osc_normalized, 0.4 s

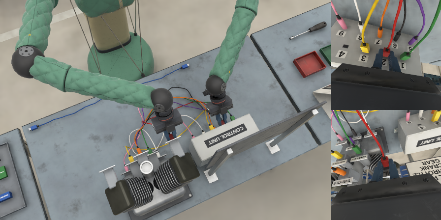R 992 -28 1155, 46 1 -89, 0 100 1, 17. L 984 239 999, 58 0 -81, -1 100 -1, 17. Base. Camera 1294 -197 2401, -31 15 -94, 41 91 1

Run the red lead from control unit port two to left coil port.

[-0.006, 0.002, 0.005, -0.006, 0.003, -0.002, 0.51, -0.005, 0.001, 0.005, 0.010, 0.010, -0.003, 0.42, -0.002, 0.000, 0.001]
